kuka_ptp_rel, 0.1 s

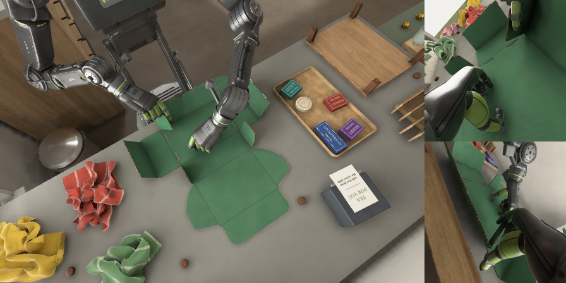R joints -10 30 -26 139 11 -65 2, 337 -112 57, 26 -1 -97, 76 61 20, 61, tips 15 -4 124, 16 100 124, 6 44 74, -10 40 66, -21 39 60. L joints 51 16 -63 69 78 -62 -52, 493 -11 -1, 1 0 -100, -3 100 0, 30, tips 16 -16 107, 16 -78 108, 6 -43 74, -10 -40 66, -21 -39 60. Torso joints 409. Base. Camera 795 -122 741, -36 16 -92, 53 84 -6

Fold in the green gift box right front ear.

R: PTP_REL {A1 -0.75, A2 -3.11, A3 -1.13, A4 0.12, A5 -5.26, A6 -1.77, A7 1.63}
R: GRIP(57.1)
R: SET_thumb({thumb_x -0.4, thumb_y -1.5, thumb_z 0.6})
L: GRIP(33.3)
